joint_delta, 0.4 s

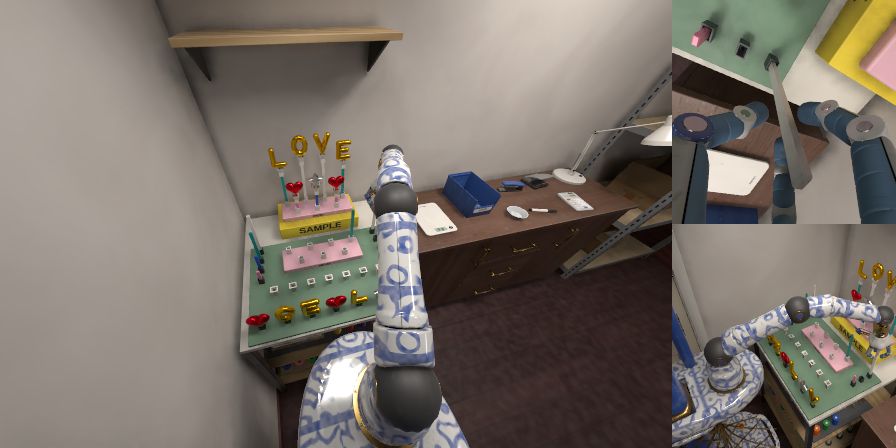R joints 15 58 -14 49 18 66 -27, 688 -217 196, 17 1 -98, 98 -1 17, 28, tips 0 -23 147, 19 11 147, -19 11 147. Torso joints 587. Base. Head -14 45. Camera 19 131 814, 68 -17 -71, -24 -97 0

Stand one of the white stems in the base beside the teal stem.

R500499500502500499500472t500500500i477489487m522490487 B500500500
